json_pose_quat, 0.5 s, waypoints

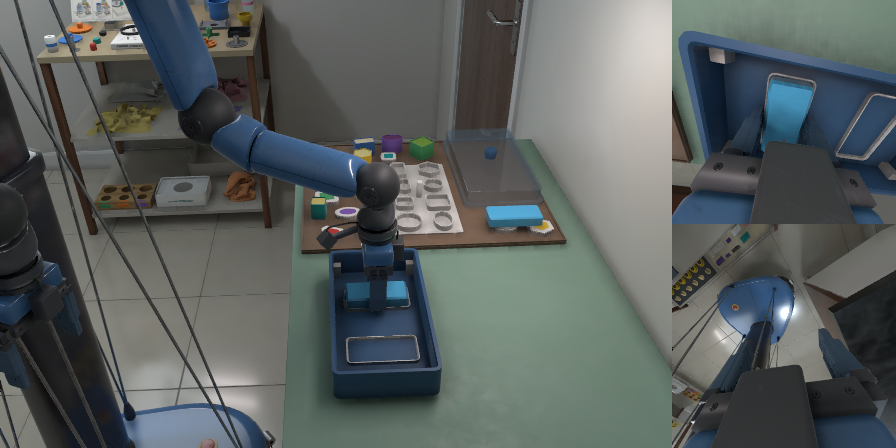R 150 -221 166, 0 0 -100, 0 -100 0, 94. L 491 194 30, 0 0 -100, 37 -93 0, 58. Base. Camera 758 -672 793, -30 77 -56, 94 35 -3
{"right": {"position": [0.150, -0.221, 0.166], "rotation": [0.000, 1.000, 0.000, 0.000], "gripper": 0.094}, "left": {"position": [0.491, 0.194, 0.030], "rotation": [0.000, -0.982, -0.191, 0.000], "gripper": 0.058}, "base": [0.000, 0.000, 0.000]}

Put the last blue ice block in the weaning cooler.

{"right": {"position": [0.150, -0.220, 0.166]}, "left": {"position": [0.491, 0.194, 0.054], "rotation": [-0.001, -0.982, -0.187, -0.001], "gripper": 0.059}}
